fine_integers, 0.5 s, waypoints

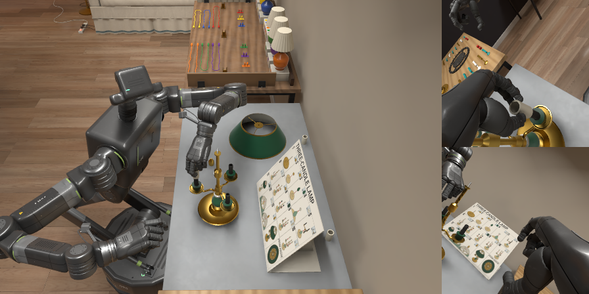R 368 -372 297, 47 52 -71, 48 52 70, 37, tips 15 11 113, 15 83 114, 6 44 74, -10 40 66, -21 39 59. L 340 -39 239, 0 -2 -100, 6 100 -2, 17, tips 15 -31 124, 24 -63 125, 6 -63 125, -10 -42 56, -22 -42 51. Base. Camera 732 -849 1197, -25 68 -69, 94 34 0
36845,-37241,29665,9778,24923,10315,3731,1517,1115,11335,1511,8297,11424,628,4394,7418,-984,4040,6625,-2144,3920,5931,34012,-3919,23910,874,31393,-358,1725,1505,-3111,12403,2380,-6329,12515,625,-6343,12485,-1021,-4177,5590,-2176,-4157,5075,0,0,0

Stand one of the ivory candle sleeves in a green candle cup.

36843,-37227,29670,9783,24929,10308,3705,1512,1109,11334,1508,8294,11428,629,4395,7428,-992,4025,6585,-2082,3893,5945,33977,-3912,23522,872,31387,-355,264,1587,-4328,12089,2264,-5660,12315,611,-5787,12292,-1044,-4200,5577,-2133,-4157,5059,1,-2,1
